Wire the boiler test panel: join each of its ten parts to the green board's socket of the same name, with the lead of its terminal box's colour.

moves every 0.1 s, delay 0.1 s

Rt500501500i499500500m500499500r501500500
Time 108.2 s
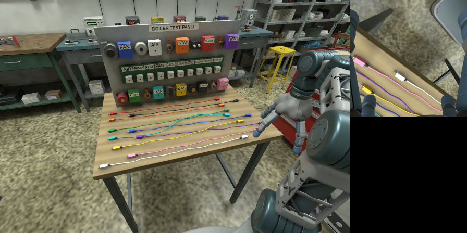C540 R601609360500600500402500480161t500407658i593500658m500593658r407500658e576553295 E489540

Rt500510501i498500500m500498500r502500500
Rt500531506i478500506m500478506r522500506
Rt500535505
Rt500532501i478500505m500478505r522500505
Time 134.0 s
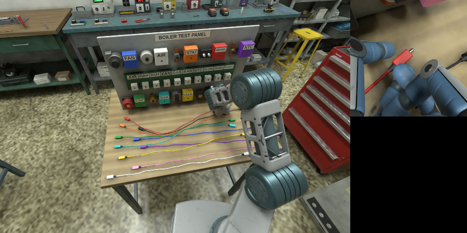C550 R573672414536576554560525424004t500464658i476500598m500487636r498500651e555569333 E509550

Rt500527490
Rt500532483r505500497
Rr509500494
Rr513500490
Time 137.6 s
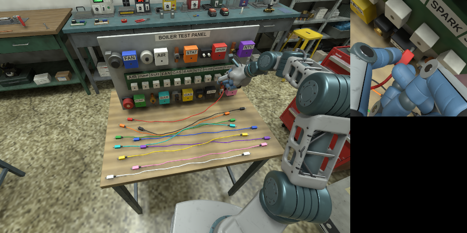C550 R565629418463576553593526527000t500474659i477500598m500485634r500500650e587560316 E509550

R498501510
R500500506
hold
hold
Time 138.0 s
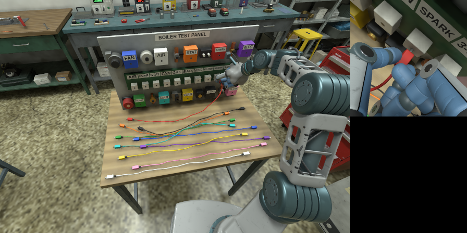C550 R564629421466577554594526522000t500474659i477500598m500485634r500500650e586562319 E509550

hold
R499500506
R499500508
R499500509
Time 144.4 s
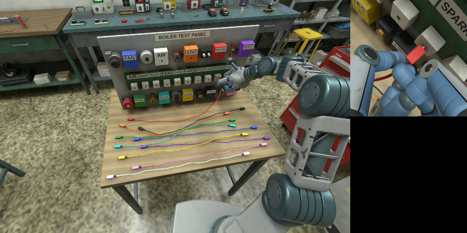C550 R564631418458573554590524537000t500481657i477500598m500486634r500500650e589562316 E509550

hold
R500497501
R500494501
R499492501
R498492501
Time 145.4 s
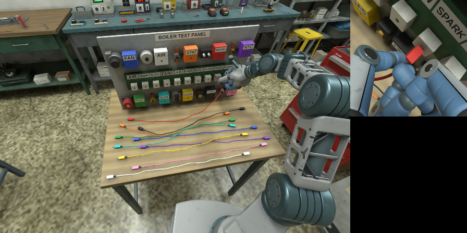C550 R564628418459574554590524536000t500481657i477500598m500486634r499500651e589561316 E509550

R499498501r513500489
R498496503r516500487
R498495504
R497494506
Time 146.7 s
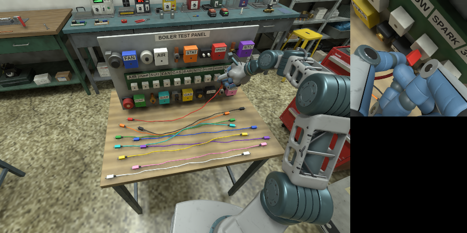C550 R563626419458574553590525537000t500482656i477500598m500487635r496500651e588562318 E509550

R495500512
R495501512
hold
hold
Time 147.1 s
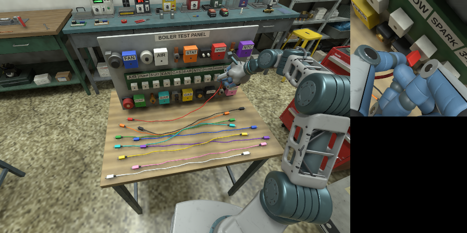C550 R563625420458574553590525537000t500482656i477500598m500487635r496500651e588562319 E509550

hold
hold
hold
hold
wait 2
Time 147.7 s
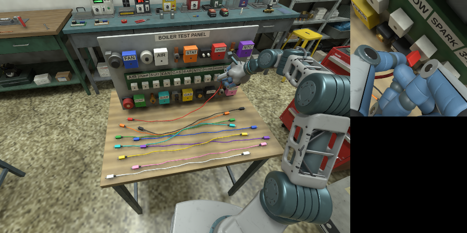C550 R563625420458574553590525537000t500482656i477500598m500488635r496500651e588562319 E509550

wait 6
R495502513
R494503515
hold
hold
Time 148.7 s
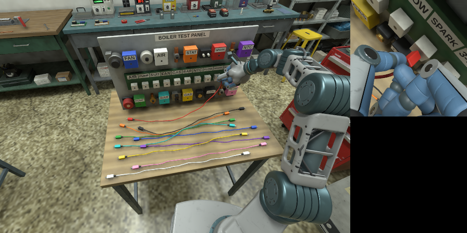C549 R563625420458574552590525537000t500482656i477500598m500488636r495500650e588562320 E509550

hold
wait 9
R493503516
R493504517
R493504518
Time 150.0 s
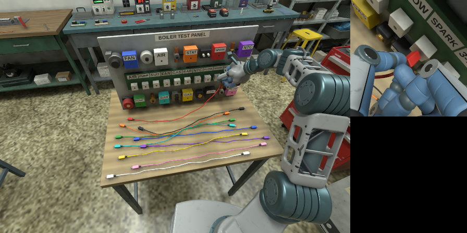C549 R563626420458574552590525537000t500482656i477500598m500488636r495500650e588562320 E509550

hold
hold
R493504517
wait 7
R492505519
R491505520
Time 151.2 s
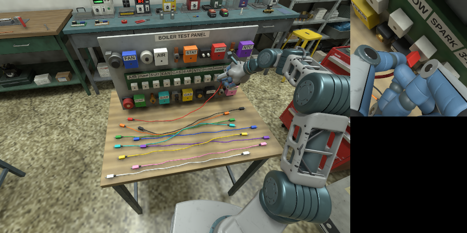C549 R563625421458574552590525537000t500483656i477500598m500488636r495500650e588562320 E509550

hold
hold
hold
hold
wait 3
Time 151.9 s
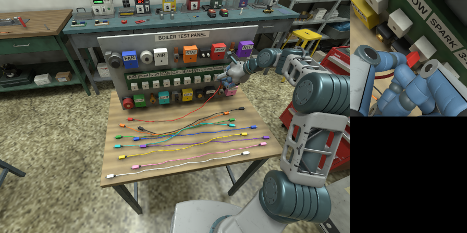C549 R562625421458574552590525537000t500483656i477500598m500488636r494500650e588563321 E509550

hold
hold
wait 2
R491506521
R490506522
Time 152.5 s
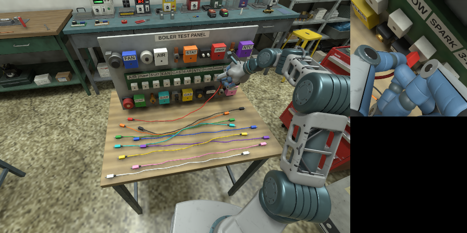C549 R562626421458574552590525537000t500483656i477500598m500489636r493500650e588563321 E509550

Rr508500499
hold
R491507522r508500499
R493506521r508500500
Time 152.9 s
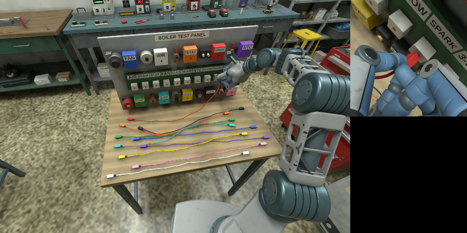C549 R562626422458574552589525537000t500484655i477500598m500490637r489500653e587563322 E509550

hold
hold
hold
hold
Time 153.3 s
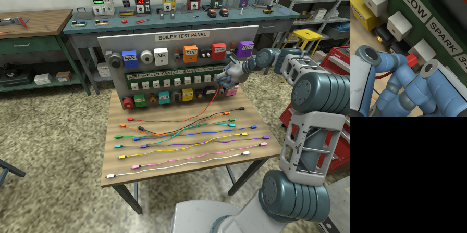C549 R562626423458574552590525537000t500485654i477500598m500491637r478500660e587563322 E509550

Rr522500492
Rr516500495
R500500503r514500496
R500501503r513500497
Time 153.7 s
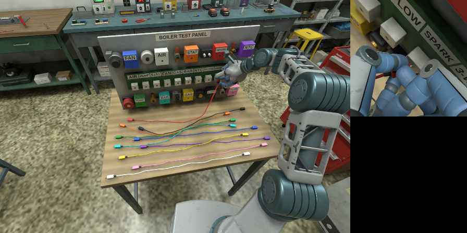C550 R561627424458573553590524537000t500486654i477500598m500492637r477500662e587564322 E509550

Rr512500497
Rr511500497
Rr510500498
hold
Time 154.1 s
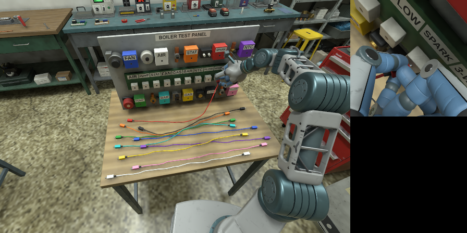C550 R561627425458573554590524537000t500486654i477500598m500492637r477500663e587564322 E509550

R500501503r510500498
R500501503500496500500r510500498
R501501504500490500500
R502501504500486501500r509500498
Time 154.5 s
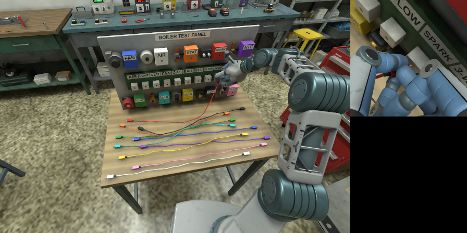C550 R561627425457573553589524539000t500486654i477500598m500492637r477500665e588564323 E509550

R502501503500485501500r509500498
R503501503500485500500r509500498
R502501503500485500500r509500498
R502501502501489500500r509500498
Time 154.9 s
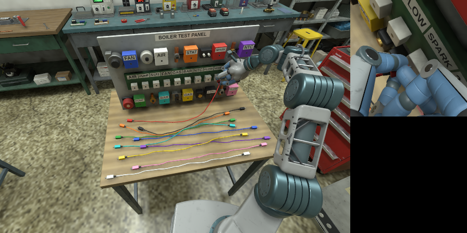C550 R561626425447573543579525556000t500486654i477500598m500492637r477500666e592572332 E509550

R502502501r509500498
R501501500500499500500
Rr509500498
hold
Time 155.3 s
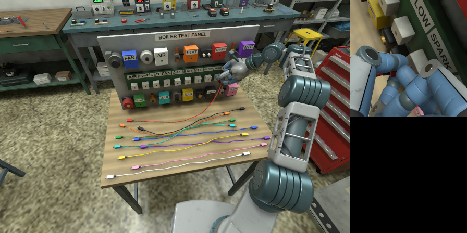C550 R561627425443573538573524564000t500486654i477500598m500492637r477500666e593578338 E509550

Rr509500498
Rr509500498
R500500502
R499500503r509500498
R499501505
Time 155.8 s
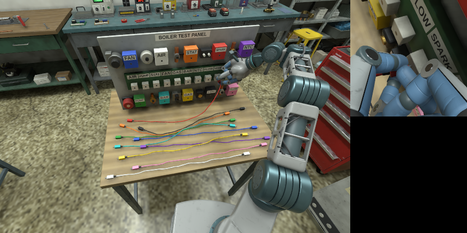C550 R561627425443573538573524564000t500486654i477500598m500492637r476500667e593578338 E509550

R498501505
R498501505
R499501504r509500498
R499501504
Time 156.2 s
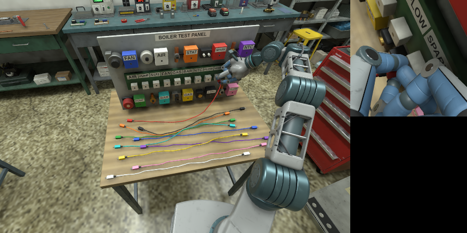C550 R561627426443573538573524564000t500486654i478500599m500492637r476500667e593580340 E509550

R499501504
hold
R498501505r509500498
hold
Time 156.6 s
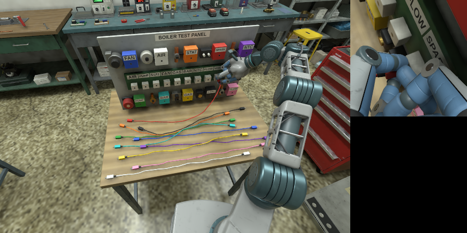C550 R561627427443573537573524564000t500486654i478500599m500492637r475500667e592581341 E509550

hold
R499500503
R500500500
R500500499
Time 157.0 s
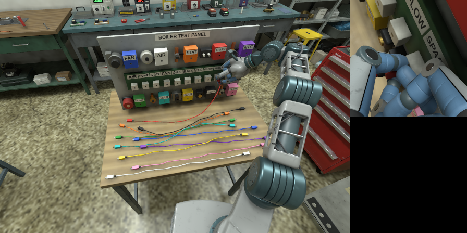C550 R561627427443573537573524564000t500486654i478500599m500492638r475500668e592581342 E509550

hold
hold
hold
Rt500488501m500497501
Rt500480503m500497502
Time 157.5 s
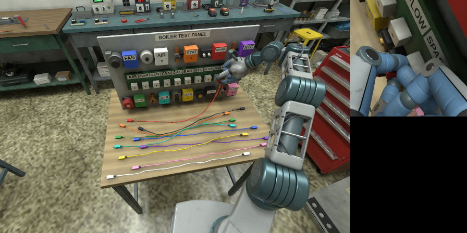C550 R561627426443573538573524564000t500486654i478500599m500492638r475500668e593580340 E509550

R500500500t500479503
Rt500484502m500500501
hold
hold
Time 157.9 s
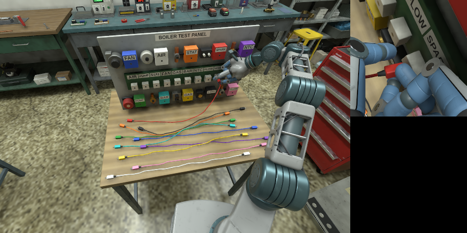C550 R561627426443573538573524564008t500463657i478500599m500490639r476500667e593580340 E509550

hold
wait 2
R506500500
R511500499500502500500
R512502495500505500500e508489482
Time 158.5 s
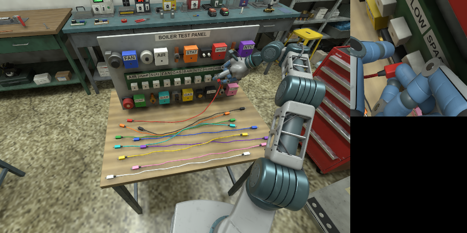C550 R562627426443573538573524564010t500461657i478500599m500490639r476500667e593580340 E509550

R509502489500509501500
R505503486500513501500
R501504485500515500500
R499505485500516499500
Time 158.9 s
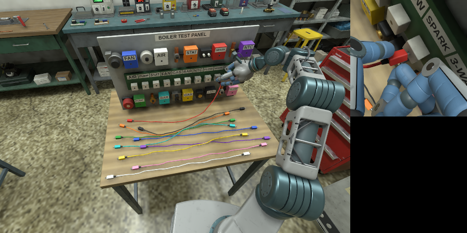C550 R566628423447572544580525554010t500461657i478500599m500490639r477500667e595573329 E509550

R499504485500516499500
R500502490500510499500
hold
hold
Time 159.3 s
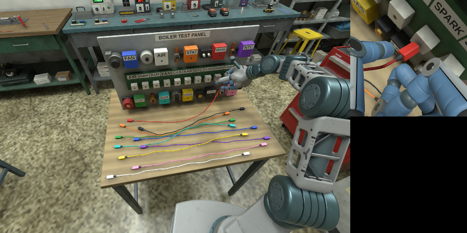C550 R566629418457573554589525537010t500461657i479500599m500490639r477500667e591563317 E509550

hold
hold
hold
Rr495500500
Rr498500500
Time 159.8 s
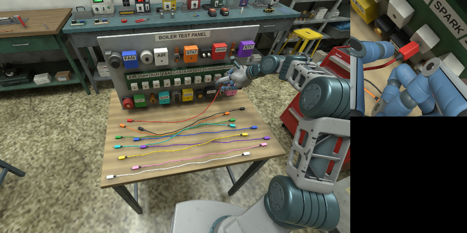C550 R566629418458573554590524537010t500461657i479500599m500490639r477500667e591563316 E509550

Rr500500499
Rr505500498
Rr505500498
Rr506500497
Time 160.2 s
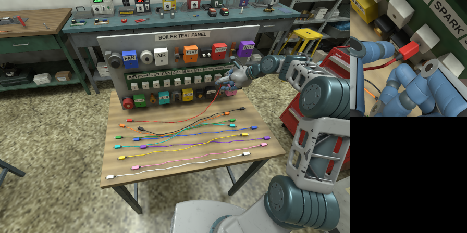C550 R566629418458573554590524537010t500461657i477500599m500490639r476500666e591563316 E509550

Rr506500497
Rr507500497
Rr507500496
Rr507500496
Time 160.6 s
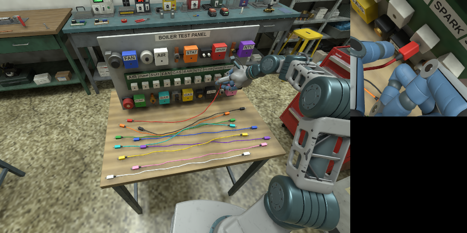C550 R566629418458573554590524537010t500461657i477500599m500490639r483500663e591563316 E509550

Rr506500496
Rr506500496
Rr506500496
R497501499r506500495
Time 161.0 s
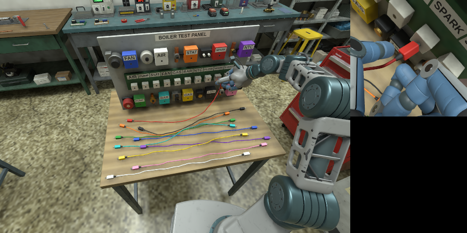C550 R566629418458573554590524537010t500461657i477500599m500490639r491500658e591563316 E509550

R492501497500501500500r505500495
R491500497r506500495
R495500498r506500494
Rr507500494
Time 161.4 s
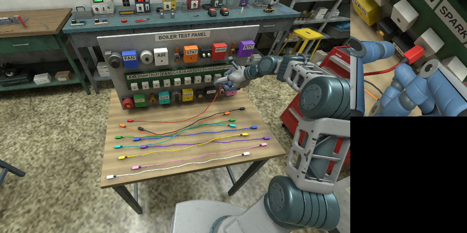C550 R563630417458573554590524536009t500461657i477500598m500489638r495500654e590562315 E509550

hold
hold
Rt500514500
Rt500513503
Rt500521497
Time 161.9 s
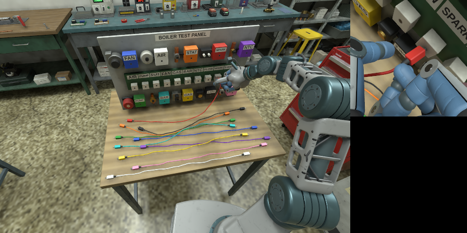C550 R563630417458573554590524536005t500464657i477500598m500488637r497500652e589562315 E509550

Rt500526490
Rt500528487
Rt500528483r507500495
Rt500530479r511500492
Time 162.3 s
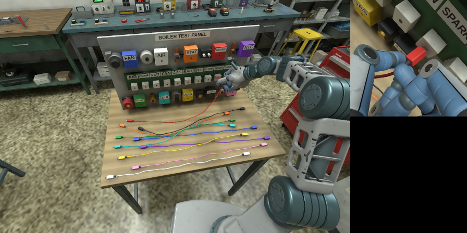C550 R563630417458573554590524536000t500482657i477500598m500488637r497500652e589562315 E509550

Rr516500488
Rr517500487
hold
hold
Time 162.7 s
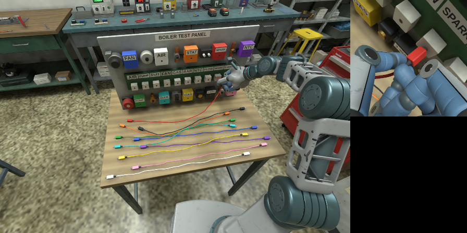C550 R563630417458573554590524536000t500483656i477500598m500488636r497500651e589562315 E509550

R499500503
R499500506
R499500509
R499501510
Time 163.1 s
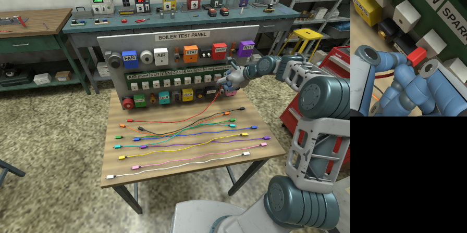C550 R563630417458573554590524537000t500483656i477500598m500488636r497500651e589562316 E509550

R498501510
hold
hold
hold
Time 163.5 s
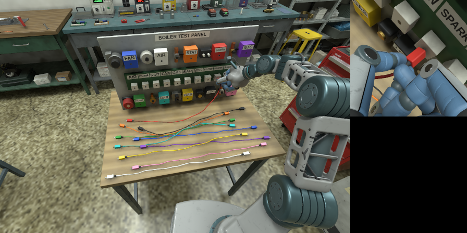C550 R563630419458573553590525537000t500483656i477500598m500488636r498500651e589563318 E509550

hold
R499501509
R499502511
hold
hold
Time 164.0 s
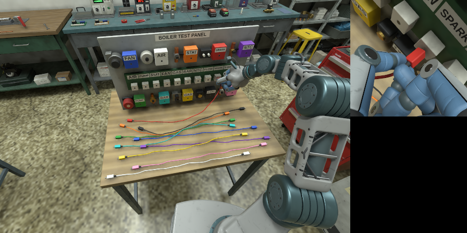C550 R563630419458573553590525537000t500483655i477500598m500488635r498500650e589563318 E509550

hold
hold
hold
R499500502
R500500497
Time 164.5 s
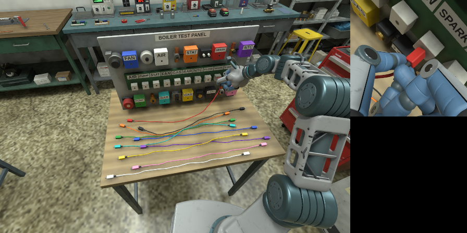C550 R563630419458573554590524537000t500484655i477500598m500488635r498500650e589563318 E509550

R500500497
hold
hold
Rt500494498r508500496
R500499498t500488496r511500494
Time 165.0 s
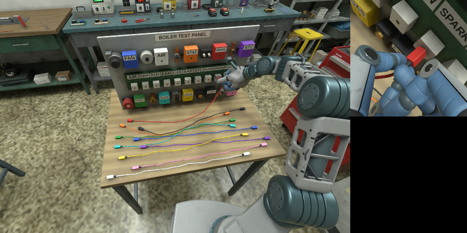C550 R563630418458573554590524536000t500484655i477500598m500488635r498500650e589562316 E509550

R500499498t500489496r513500493
Rt500485498r507500496
Rt500486504r505500496
R498500499t500491505r504500496
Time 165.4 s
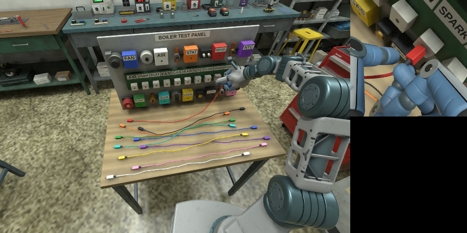C550 R563630418458573554590524536000t500467652i477500598m500487635r498500652e589562316 E509550

Rt500497505
Rr504500497
Rt500500501
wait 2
R501496488
